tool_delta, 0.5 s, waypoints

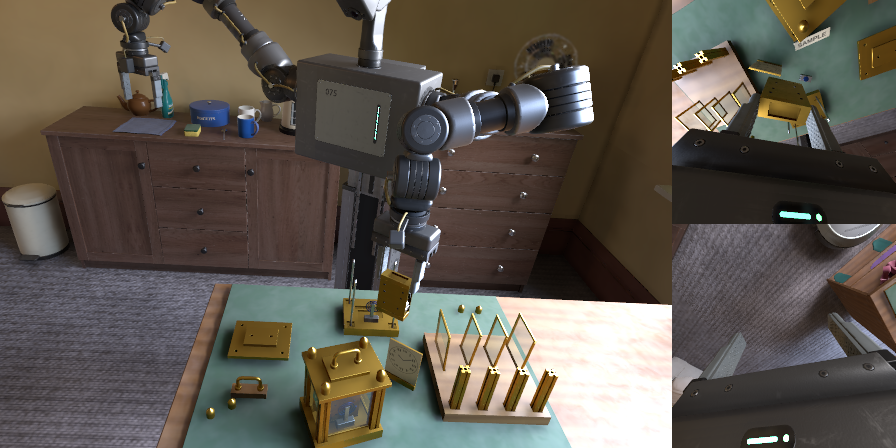R -519 358 1260, 0 100 0, 87 0 -49, 110. L 153 503 681, 0 100 -1, -83 0 56, 60. Base. Camera 765, 3 50 87, 100 -7 0

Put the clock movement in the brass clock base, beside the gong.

R500500500 L402588500500499445490 B500500500
